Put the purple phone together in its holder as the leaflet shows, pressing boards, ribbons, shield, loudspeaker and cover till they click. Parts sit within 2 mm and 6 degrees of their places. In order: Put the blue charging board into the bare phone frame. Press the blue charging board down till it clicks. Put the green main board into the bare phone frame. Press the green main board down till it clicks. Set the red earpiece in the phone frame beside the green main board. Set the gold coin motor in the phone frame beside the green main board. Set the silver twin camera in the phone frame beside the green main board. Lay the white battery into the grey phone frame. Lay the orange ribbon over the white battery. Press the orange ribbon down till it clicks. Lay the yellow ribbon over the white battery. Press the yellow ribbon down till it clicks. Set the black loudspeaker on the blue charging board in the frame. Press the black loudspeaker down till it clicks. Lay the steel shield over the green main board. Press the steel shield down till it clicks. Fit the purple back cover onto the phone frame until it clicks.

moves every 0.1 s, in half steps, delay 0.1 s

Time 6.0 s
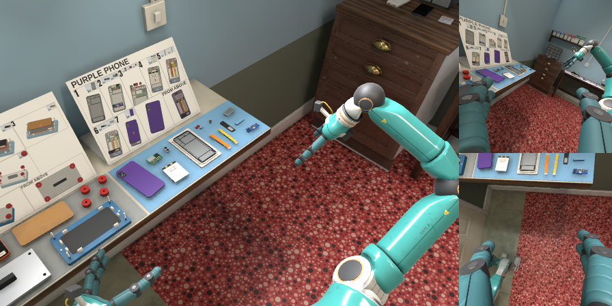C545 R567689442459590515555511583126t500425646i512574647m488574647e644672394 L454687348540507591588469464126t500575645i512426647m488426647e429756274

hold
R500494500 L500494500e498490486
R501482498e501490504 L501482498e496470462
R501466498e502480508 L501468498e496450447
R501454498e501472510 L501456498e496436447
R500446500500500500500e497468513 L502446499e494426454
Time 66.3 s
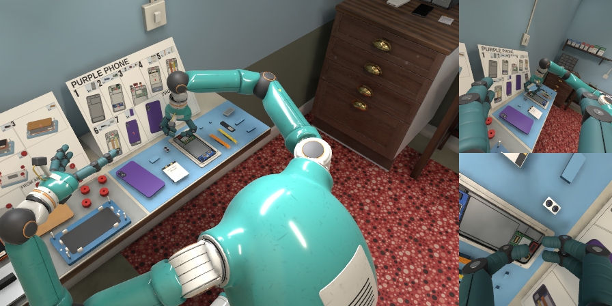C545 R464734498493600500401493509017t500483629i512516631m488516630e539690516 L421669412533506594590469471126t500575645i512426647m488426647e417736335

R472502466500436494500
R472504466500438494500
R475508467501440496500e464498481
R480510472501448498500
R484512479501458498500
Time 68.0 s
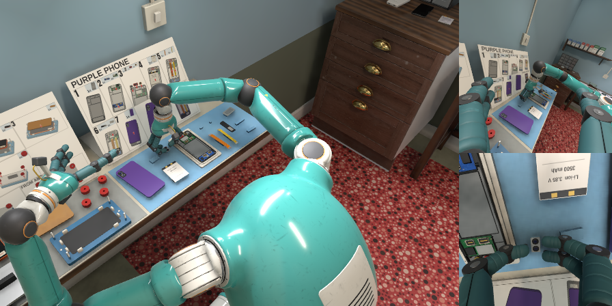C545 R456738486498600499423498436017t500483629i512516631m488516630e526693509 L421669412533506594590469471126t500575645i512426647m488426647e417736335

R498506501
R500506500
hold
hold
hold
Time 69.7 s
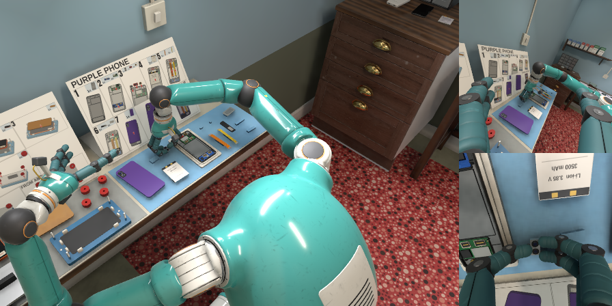C545 R455740486498600499423498436008t500487629i512512631m488512631e526693509 L421669412533506594590469471126t500575645i512426647m488426647e417736335

R506476509499496502500
R517482516497494505500
R528490530497492505500
R535496538497492503500
R532504537495494503500
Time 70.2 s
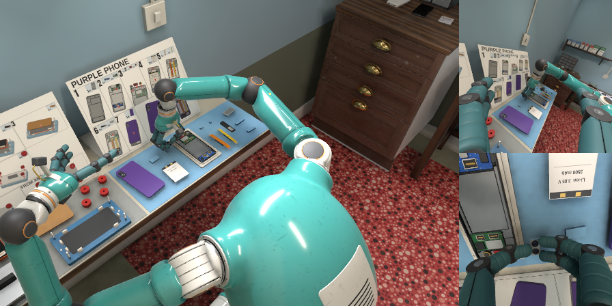C545 R459735489496600497426495433008t500487629i512512631m488512631e530692512 L421669412533506594590469471126t500575645i512426647m488426647e417736335

R527510530495494505500e545504521
R520512520497494503500
R511510512499496502500
hold
R501502502500498500500
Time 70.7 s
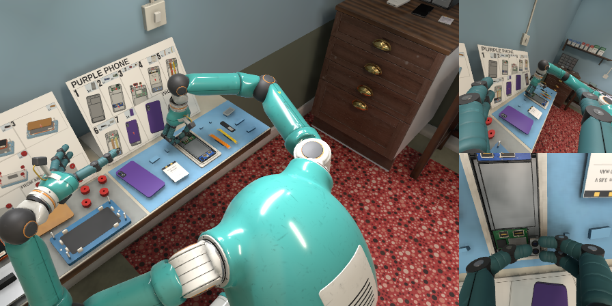C545 R465737496492600494430490430008t500487629i512512631m488512631e540694517 L421669412533506594590469471126t500575645i512426647m488426647e417736335

hold
hold
R500504500
R500506500498502501500
R499508498
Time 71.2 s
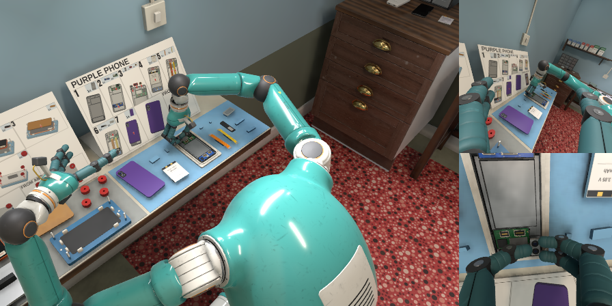C545 R465738497492600494430490429008t500487629i512512631m488512631e540694517 L421669412533506594590469471126t500575645i512426647m488426647e417736335

R499506498498500501500
R500504500
R500502500
hold
hold
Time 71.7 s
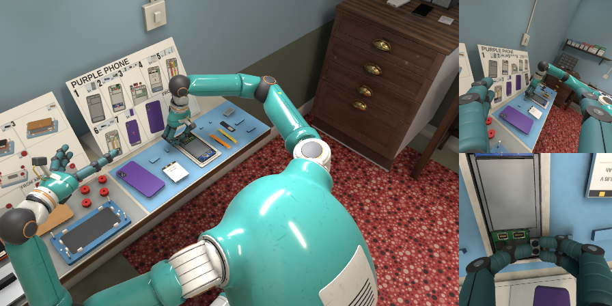C545 R465739496492599493430489429008t500487629i512512631m488512631e540695517 L421669412533506594590469471126t500575645i512426647m488426647e417736335

hold
R498500501t500503499m500497498
hold
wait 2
R500504500
hold
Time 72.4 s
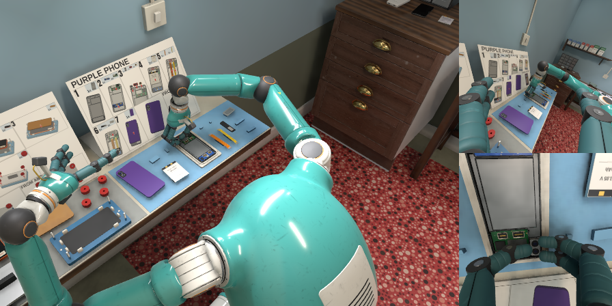C545 R465739496492599493430489429008t500487630i512512631m488512630e540695517 L421669412533506594590469471126t500575645i512426647m488426647e417736335

hold
Rt500502500i500498499m500498499
Rt500501500i500499500m500499500
Rt500499500i500501500m500501500
Rt500497500i500502500m500502500
hold
Ri500502500
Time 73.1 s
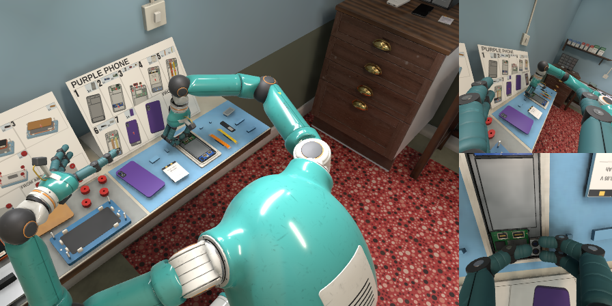C545 R465739496492599493430489429009t500487629i512512631m488513631e540695517 L421669412533506594590469471126t500575645i512426647m488426647e417736335

hold
R501498502i500502501
R501494502i500502501
R500488500
R500484500i500501500
hold
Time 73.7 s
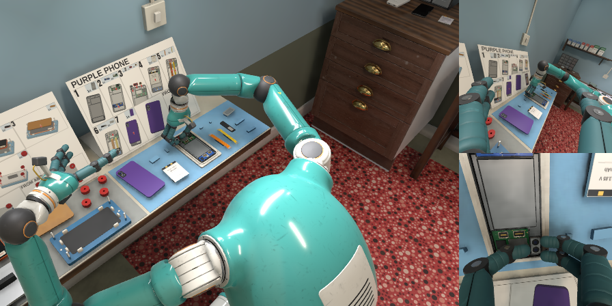C545 R465738496492599493430489429013t500484629i512515631m488514631e540694517 L421669412533506594590469471126t500575645i512426647m488426647e417736335

R500496500
hold
Ri500499499
Rt500496500i500504499m500505500
R500498500t500488501i500512500m500513500
R499492498t500482503i500520504m500520504
R499486482501502498500t500484504
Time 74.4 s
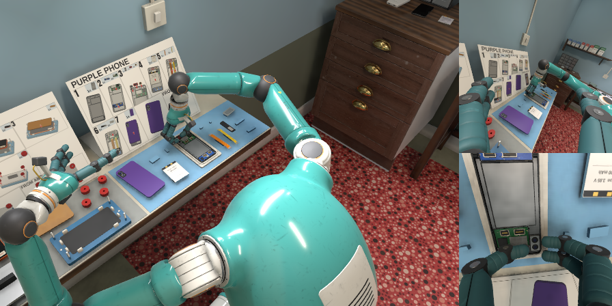C545 R465736496492599493430489429021t500480630i512518630m488518631e540694517 L421669412533506594590469471126t500575645i512426647m488426647e417736335

R500484459503504497500
R501486434505502497500
R502490415505502495500
R501498401505504495500
R499504395505504497500e451490471
